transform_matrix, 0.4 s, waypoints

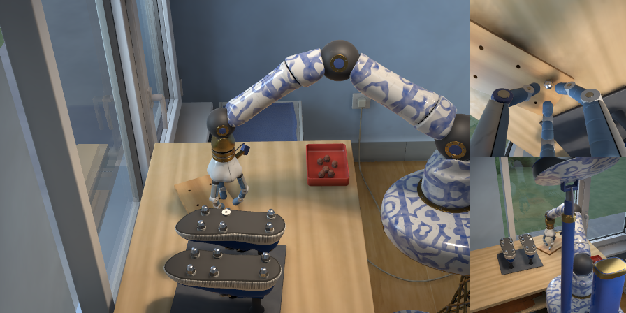R 630 -55 64, 1 0 -100, -42 91 0, 29, tips 0 -23 147, 20 11 147, -20 11 146. Base. Camera 473 1354 1278, 7 -80 -60, -100 -5 -6
matrix: -0.906 -0.423 0.007 0.630 -0.423 0.906 0.004 -0.055 -0.008 0.001 -1.000 0.064; gripper: 0.029; thumb: 0.000 -0.023 0.147; index: 0.020 0.011 0.147; middle: -0.020 0.011 0.146
base: 0.000 0.000 0.000

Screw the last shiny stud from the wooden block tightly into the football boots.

matrix: -0.899 -0.439 0.007 0.629 -0.439 0.899 0.004 -0.054 -0.008 0.001 -1.000 0.039; thumb: 0.000 -0.021 0.147; index: 0.018 0.011 0.147; middle: -0.019 0.011 0.146
